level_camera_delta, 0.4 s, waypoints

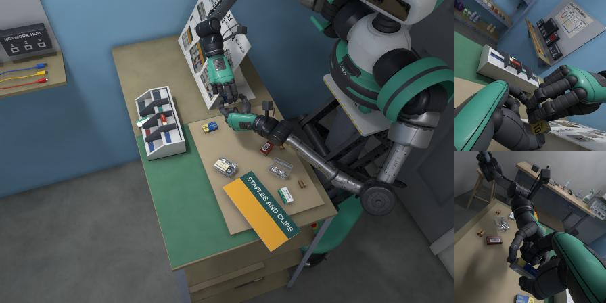R 33 898 847, 17 98 -11, 24 -15 -96, 26, tips 15 27 125, 24 67 125, 7 67 126, -10 40 66, -21 39 59. L 37 911 837, -23 15 96, 94 -22 26, 32, tips 15 -13 124, 15 -75 125, 7 -45 62, -10 -43 56, -22 -42 51. Base. Camera 1926, 2 82 57, 100 -3 0

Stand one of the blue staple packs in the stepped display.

R500500500500500500483t500509500i500490500m500490499r500500500l500500499 L500500500500500500485t502486498i501514497m500500500r500501500l501501500 B500500500
